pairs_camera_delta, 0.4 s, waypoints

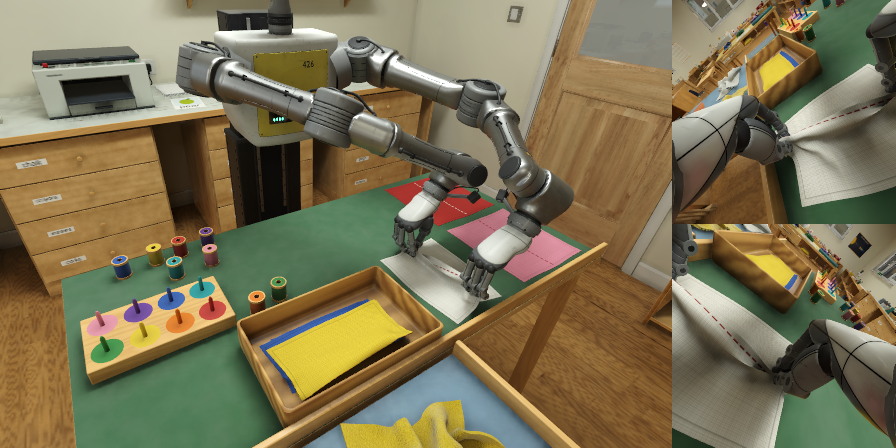R 192 68 978, -3 84 55, -84 27 -47, 0, tips 17 40 133, 25 51 135, 6 51 135, -11 51 131. L 306 134 829, -4 83 55, 84 -27 47, 0, tips 19 -52 132, 24 -67 133, 6 -58 138, -11 -58 131. Base. Camera 1360, 4 -84 -55

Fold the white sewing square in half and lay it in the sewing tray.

R: position x=+0 y=-3 z=-1 rotation rx=+0.0 ry=-0.1 rz=+0.1 thumb thumb_x=+5 thumb_y=+38 thumb_z=-19 index index_x=-7 index_y=-22 index_z=-12 middle middle_x=+0 middle_y=-12 middle_z=-7 ring ring_x=+0 ring_y=+0 ring_z=+0 | L: position x=+0 y=+0 z=-1 thumb thumb_x=+4 thumb_y=-33 thumb_z=-20 index index_x=-1 index_y=+14 index_z=-5 middle middle_x=-1 middle_y=+20 middle_z=-11 ring ring_x=+0 ring_y=+0 ring_z=+0 | base forward=+0 left=+0 turn_left=+0.0
